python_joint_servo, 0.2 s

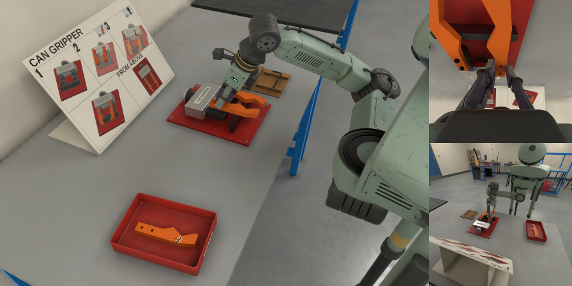R joints 79 86 -58 124 92 -97 -151, 659 -114 97, 41 11 -91, -25 97 0, 21. Torso joints 590. Base. Camera 185 507 712, 44 -55 -71, -79 -62 -2
arm.servo_j([1.382, 1.497, -1.017, 2.166, 1.608, -1.692, -2.632])
arm.gripper.move(0.021)
torso.move(0.590)
base.move(0.000, 0.000, 0.000)

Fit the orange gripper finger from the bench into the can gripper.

arm.servo_j([1.382, 1.487, -1.026, 2.168, 1.598, -1.687, -2.643])
arm.gripper.move(0.011)
